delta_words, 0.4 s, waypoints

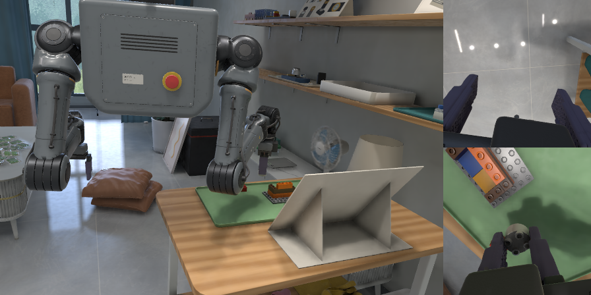R 191 463 1186, 3 100 4, -11 5 -99, 31. L -506 525 1146, 0 100 0, 99 0 10, 94. Base. Camera 591, 2 31 95, 100 -8 0

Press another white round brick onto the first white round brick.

R right 155 down 24 away 33 tipnear 1 ccw 1 tipright 1 close 30 L right 0 tipaway 0 B500500500
